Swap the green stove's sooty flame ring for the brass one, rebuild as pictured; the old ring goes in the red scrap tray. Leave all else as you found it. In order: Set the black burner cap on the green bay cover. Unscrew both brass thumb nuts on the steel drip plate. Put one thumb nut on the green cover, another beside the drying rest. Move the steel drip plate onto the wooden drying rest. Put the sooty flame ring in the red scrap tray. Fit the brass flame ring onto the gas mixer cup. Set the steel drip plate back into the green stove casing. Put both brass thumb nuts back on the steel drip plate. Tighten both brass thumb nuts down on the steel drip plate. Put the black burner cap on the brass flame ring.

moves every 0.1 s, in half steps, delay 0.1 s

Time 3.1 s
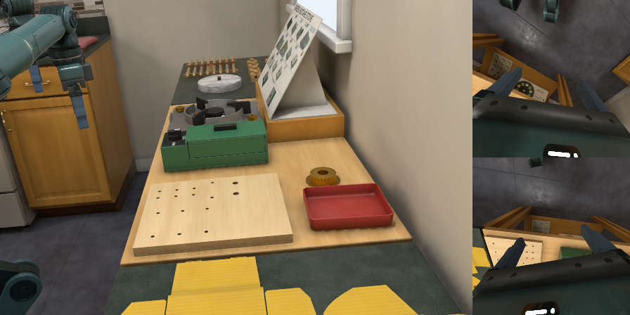C525 R407583493500600501461500592110e398540418 L359577554501600501461500592110e299534598

hold
B502501499
B507505497
B514510494
B521514491
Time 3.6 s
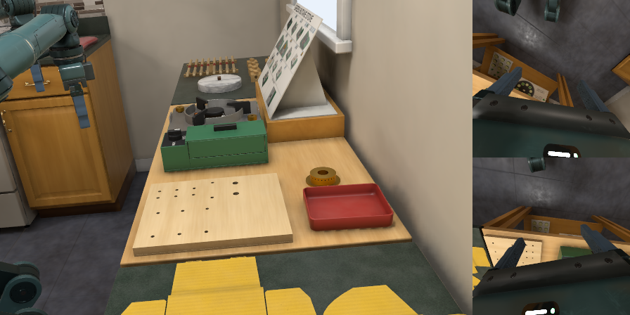C525 R409583494500600501462499593110e399540420 L361576556501600501462500592110e302534601

B528519487
B535523484
B540526482
B545529481
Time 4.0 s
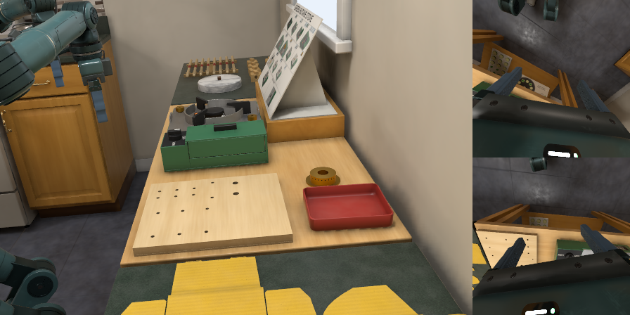C525 R418583502500600501466500594110e404540426 L372577565501600501466500594110e313534611

B549532479
B552534477
B554535476
B556536475
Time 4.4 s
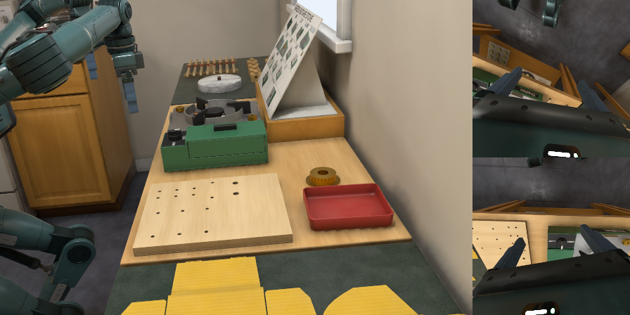C525 R436583516500600501473500596110e418540443 L396577583501600500473500596110e342534634

B556536475
B555536475
B554535476
B552534477
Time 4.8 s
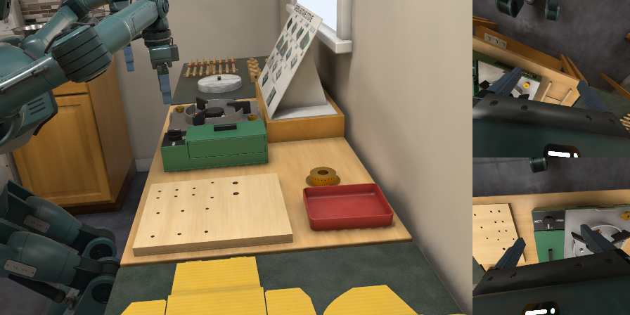C525 R455583529500600501480500598110e432540458 L420577598501600500480500598110e371534654

B548532479
B544529481
B539525483
B533522485
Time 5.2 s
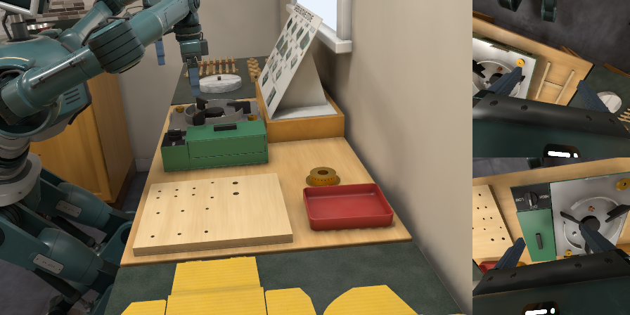C525 R472583538500600500486500599110e444540468 L441577609501600500486500599110e394534668

B527518488
B521514491
B514509494
B506505497
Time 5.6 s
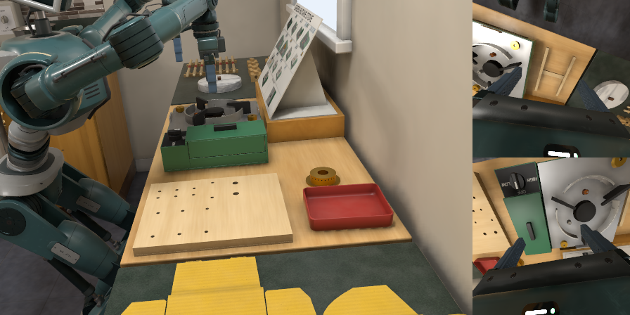C525 R480583542500600500489500599110e450540473 L451577614500600500489500599110e407534674

hold
hold
hold
hold
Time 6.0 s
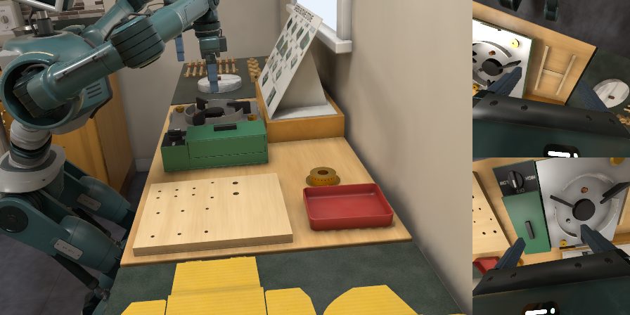C525 R480583543500600500489500599110e450540474 L451577614501600500489500599110e407534674

hold
R498502517500502500460
R495506537500504500500
R495512567500506500500
R491518588500508500500
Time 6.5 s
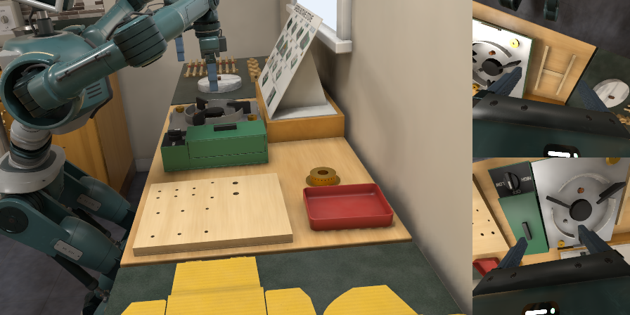C525 R480584548500600500491500600092e453539480 L451577615501600500489500599110e407534674

R490528595500508500500
R491534585500506500500
R494538553500504500500
R498534520e505508518
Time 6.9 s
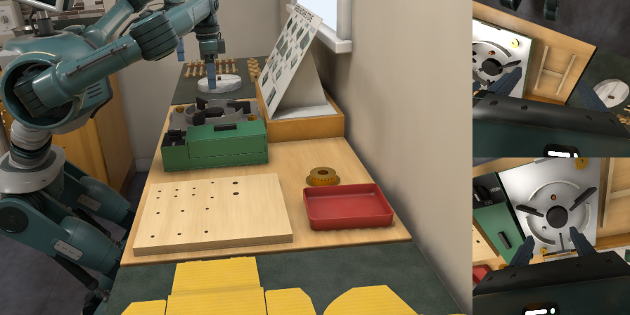C525 R478589565500600500496500600070e456541493 L451577615501600500489500599110e407534674

R500520503
hold
hold
hold
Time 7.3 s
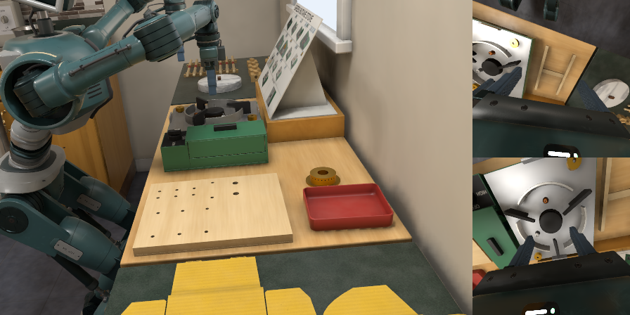C525 R478593568500600500497500600070e456542495 L451577615501600500489500599110e407534674

hold
R499512499
R497524500
R499540501
R499550501
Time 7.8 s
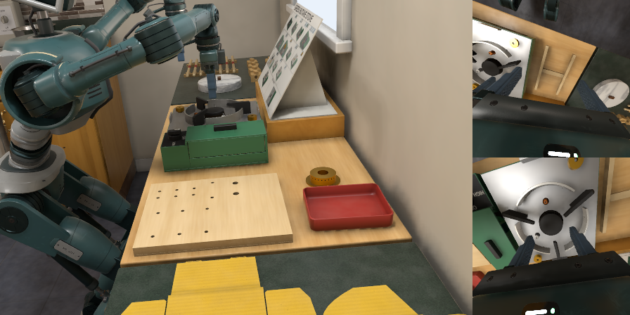C525 R477598568500600500497500600070e457544495 L451577615501600500489500599110e407534674

R499552499
R500546500
R500536500
R500526500
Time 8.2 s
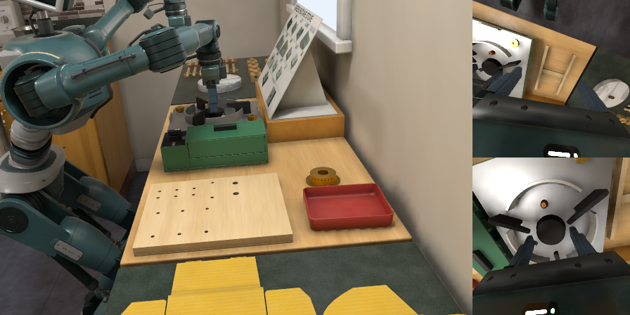C525 R477608568500600500497500600070e458549495 L451577615501600500489500599110e407534674

R500512500
R500504500
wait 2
R500500500500500500460
R500500500500500500460
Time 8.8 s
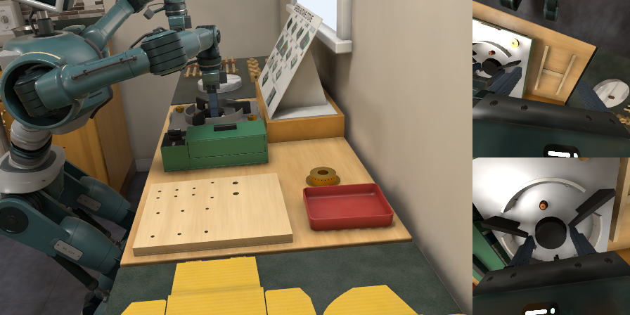C525 R477610568500600500497500600069e459550495 L451577615501600500489500599110e407534674

R500500500500500500460
R500500500500500500460
R500500500500500500490
R500500500500500500490
R500500500500500500490
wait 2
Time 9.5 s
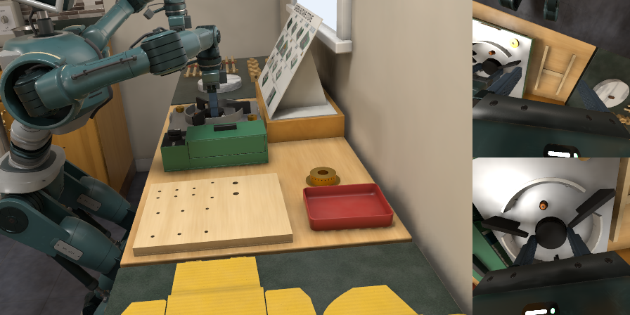C525 R477610568500600500497500600059e459550495 L451577615501600500489500599110e407534674

hold
hold
R500484500500500500490
R499464499500500500490
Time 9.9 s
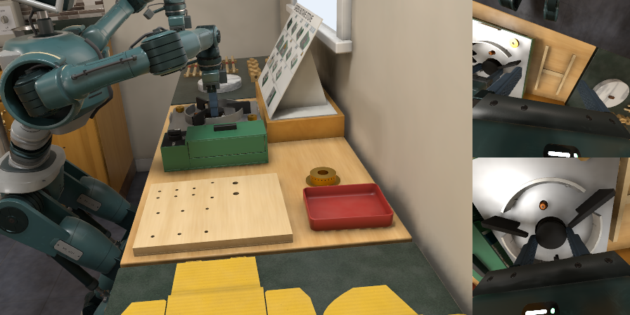C525 R477610568500600500497500600057e459549495 L451577615501600500489500599110e407534674

R498436487500500500490
R495424468
R488446431e480468434
R479474397
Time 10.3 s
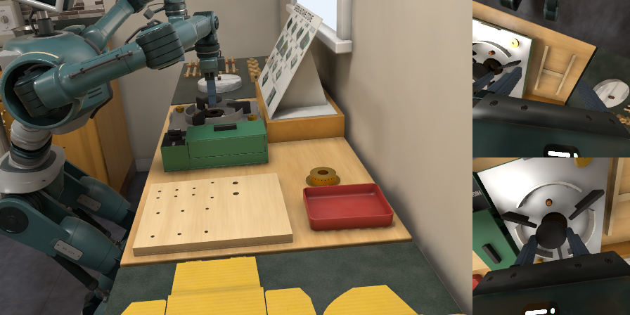C525 R476597563500600500496500600056e456543487 L451577615501600500489500599110e407534674

R475492380
R475500378
R477510382
R479522394e452520408
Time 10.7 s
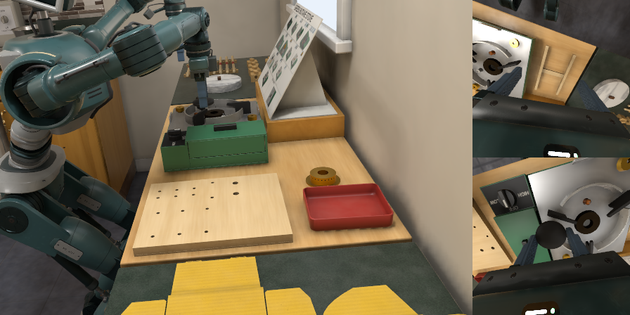C525 R471595538500600501497499600056e447545463 L451577615501600500489500599110e407534674

R485538428
R492548465
R497546489
R500530497
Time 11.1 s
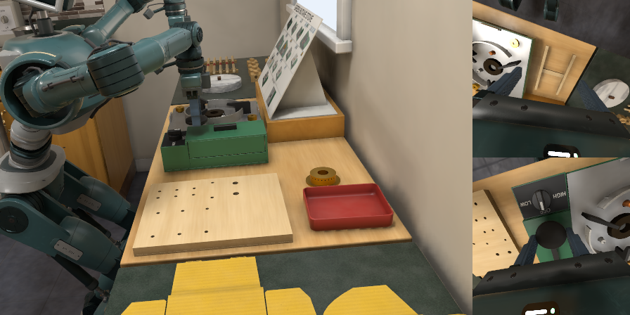C525 R469604525500600500497500600056e442550454 L451577615501600500489500599110e407534674

R500514500
hold
hold
hold
L501500499
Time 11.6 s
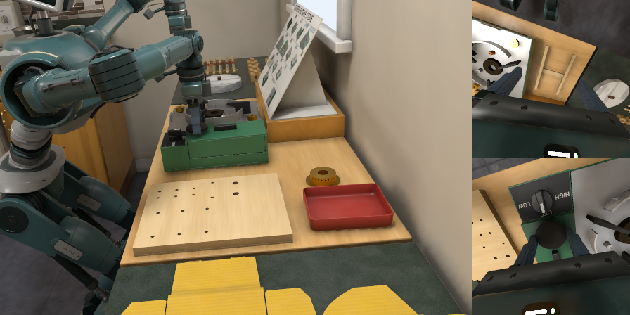C525 R469606525500600500497500600056e443551454 L451577615501600500489500599110e407534674

L507502496497502497500
L515504492496506493500
L524504489494510489500
L531504485492512485500
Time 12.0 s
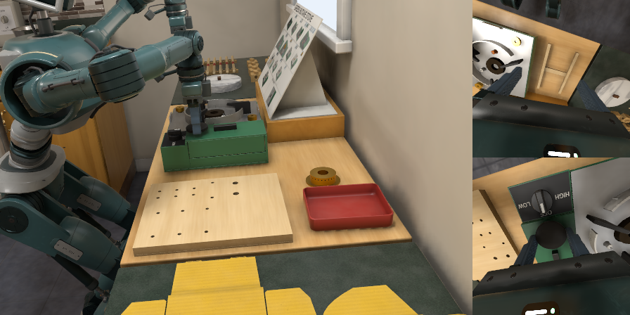C525 R469606525500600500497500600056e443551454 L453577613504600498492502600110e407534675

L538504481490514482500
L543504478488518478500
L550502473488522472500
L556498470486526468500
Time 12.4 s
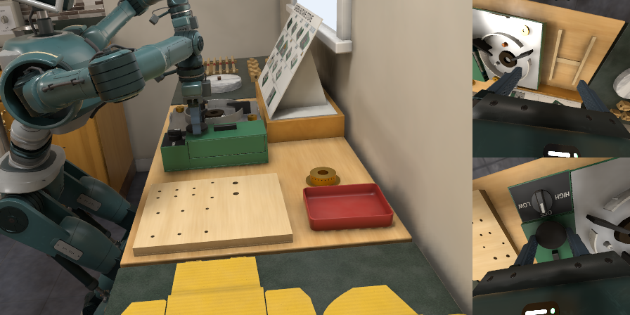C525 R469606525500600500497500600056e443551454 L463578608520597487507511599110e409537675

L561494467486528462500e500514506
L564488464487532458500e500514506
L565480460489534454500
L567470459489536448500
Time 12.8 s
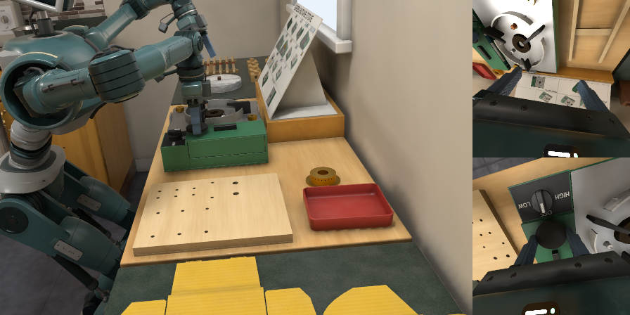C525 R469606525500600500497500600056e443551454 L477575600543585471534514593110e409541676

L565462457491538442500
L560452457494540437500
L553444456498542432500
L543434458499542428500
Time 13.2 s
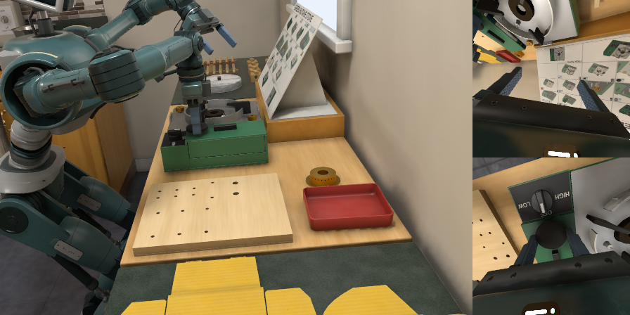C525 R469606525500600500497500600056e443551454 L489565591565559451563495578110e411547678

L531428458502540422500
L516424460503540418500
L499420460507538413500
L483420465509536409500
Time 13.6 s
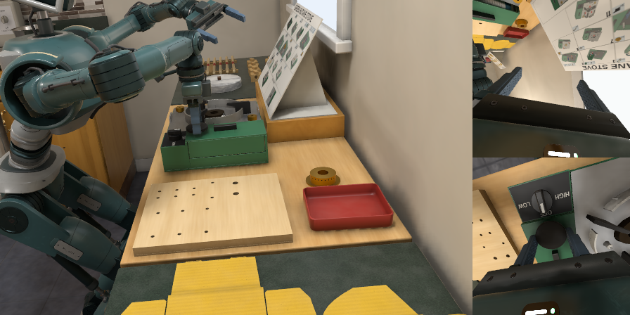C525 R469606525500600500497500600056e443551454 L493549582571518432567452556110e411553680

L464422468509536406500
L445430473510534405500
L427438475510530402500
L410448476510530399500
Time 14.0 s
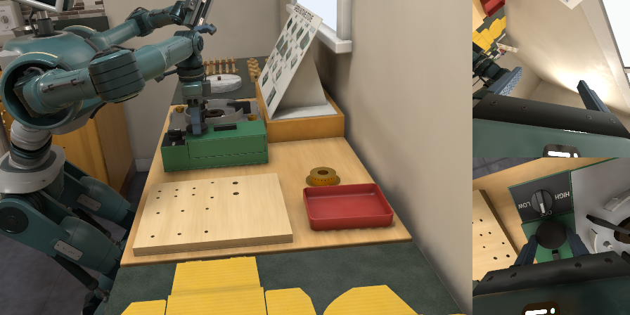C525 R469606525500600500497500600056e443551454 L482534576550480416528412538110e410559681

L395458475511530395500e500522503
L377474470515532388500
L370496463521534388500
L374520461527536396500
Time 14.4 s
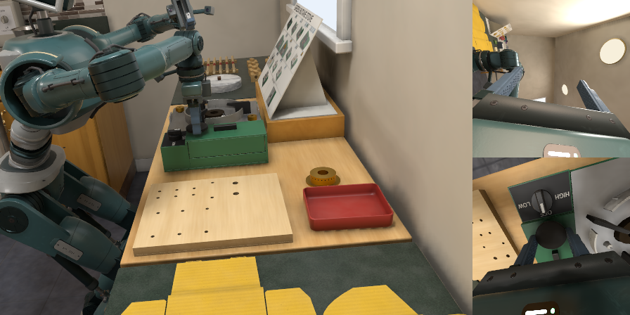C525 R469606525500600500497500600056e443551454 L457529570505467406460413528110e410561681

L384542465531538403500
L400564475536538407500
L419580490537538411500
L436590503539540418500
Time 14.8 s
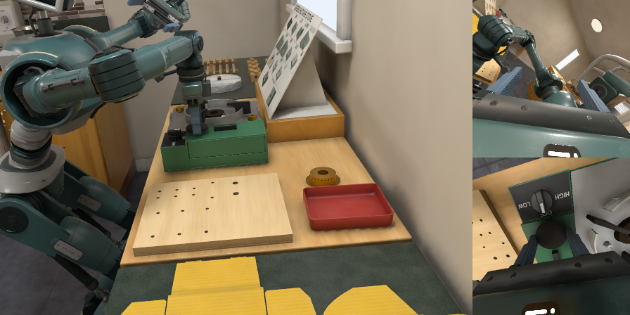C525 R469606525500600500497500600056e443551454 L435541565466502406418451528110e414556678

L457596517542538424500
L475596526543536428500
L493592537543536434500
L508584546545534441500
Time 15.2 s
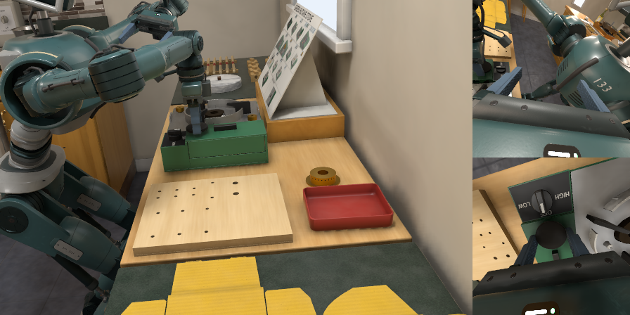C525 R469606525500600500497500600056e443551454 L428562570457551426411488544110e416550675

L521572556545530446500
L530560559544526451500
L536548558541524456500
L538536558541522462500
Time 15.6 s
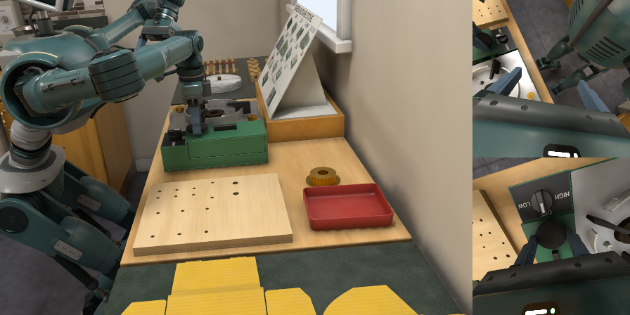C525 R469606525500600500497500600056e443551454 L433574581468581452419502558110e417545673

L540524557539518465500
L538516553535514469500
L537508548532510475500
L534502543529508478500
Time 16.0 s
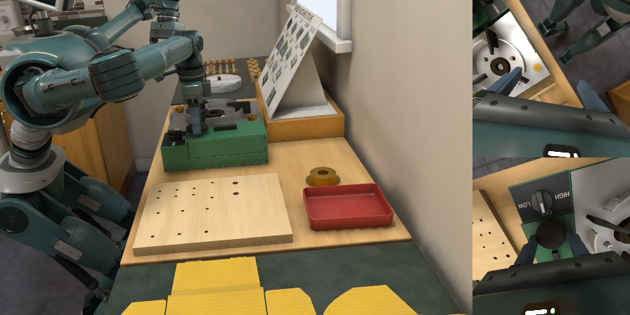C525 R469606525500600500497500600056e443551454 L442579592486597479427504569110e417541671

L526500536525508482500
L522498529521506487500
L518496522515504490500
L512496514510502493500e503502500
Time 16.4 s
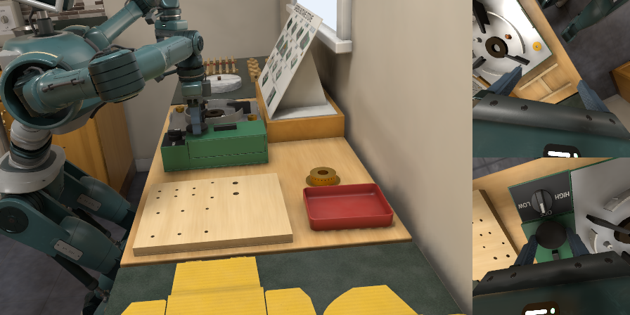C525 R469606525500600500497500600056e443551454 L448578600498600498431500573110e417537669

L506498508
L503500503501500499500
hold
hold
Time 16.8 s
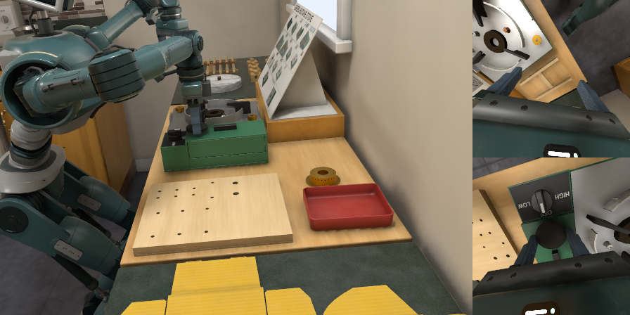C525 R469606525500600500497500600056e443551454 L449578601500600500432500573110e418537669

R500506500500500500513 L500500500500500500460
L500500500500500500460
L500500500500500500460
L500500500500500500460
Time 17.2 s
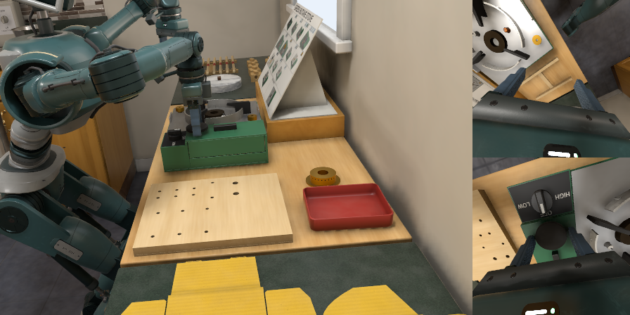C525 R469607525500600500497500600069e443551454 L449578601500600500432500573088e418537669

L500500500500500500460
L500500500500500500463
hold
hold
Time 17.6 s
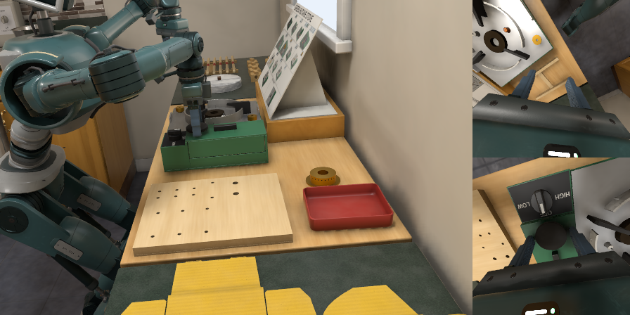C525 R469607525500600500497500600069e443551454 L449578601500600500432500573052e418537669

hold
hold
R500496500 L500502500
R500482500 L500504497
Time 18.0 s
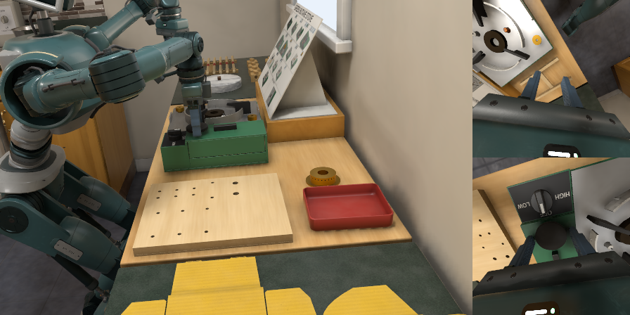C525 R469606525500600500497500600069e443551454 L449578601500600500432500573042e418537669

R503466503500506500500 L501504496500502500500
R512452508500528500500 L501506493
R522450515500550500500 L500510492500502500500
R527464520500566500500e509470528 L500512489500504500500
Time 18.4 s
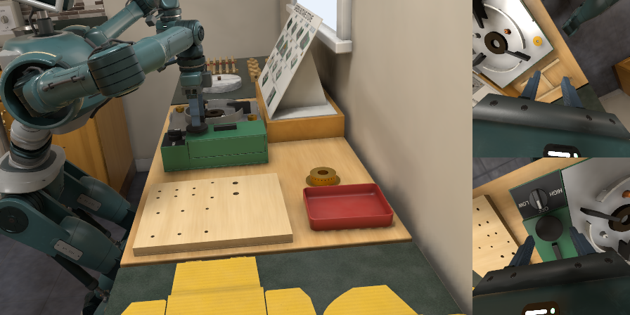C525 R471597526500600500516500599069e443547456 L449579600500600500433500574042e419538668

R532480525500576500500e512472534 L501514484500504500500
R533492526500582500500 L501516482500504500500
R535498524500582500500 L501518482500506500500
R533500523499582499500 L502520480500506500500
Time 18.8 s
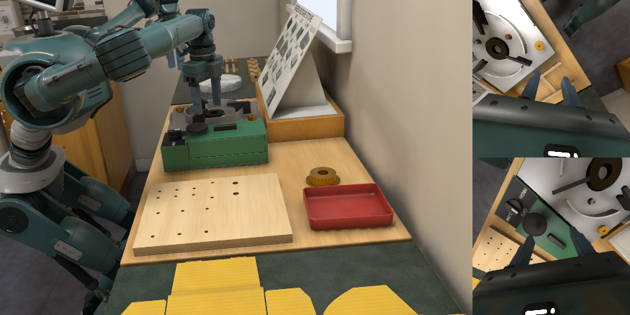C525 R478594532500600500568500573069e446543463 L449583596500600500435500576042e421538666

R532502525499582499500 L501520479500506500500
R533502526500582500500e511482535 L501520479500506500500
R533500526500580500500e511484535 L501520479500506500500
R535498524499580499500e511488535 L501520479500506500500
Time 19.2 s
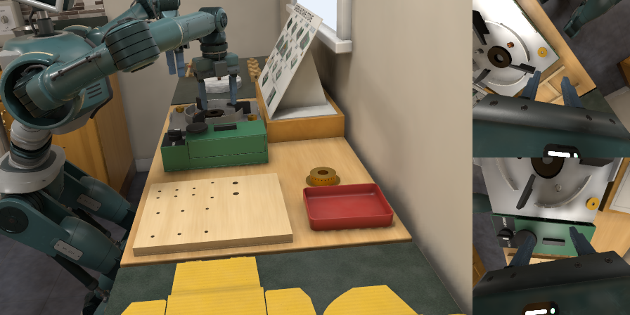C525 R485594537500600500598501521069e449539471 L449587592500600500439500579042e425539663

R532502525499582499500e511492535 L501522479500506500500
R532502525500582497500e510492537 L502522477500506500500
R533500526501582499500e510492537 L502520477500506500500
R535500524500582500500 L502518480500506500500
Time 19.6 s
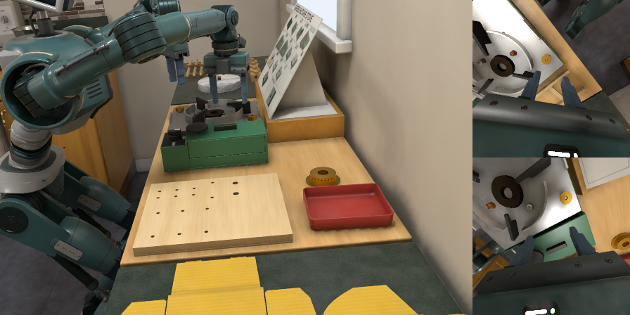C525 R492595542500600500592500461069e451538479 L449592587500600501442500582042e428540659

R535500524500582500500 L501518484499506501500
R532500525499580499500 L500518489
R532500525499580499500 L500516492499502499500
R533502526499582499500 L500514494
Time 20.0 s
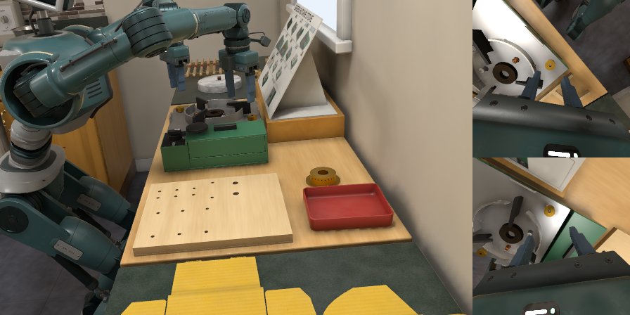C525 R500594548500600500554500416069e454537488 L449595584500600500445500583042e431542657

R530506523500576500500 L501512499
R522514518500556500500 L500510500
R513520510500534500500 L500506500
R506514503
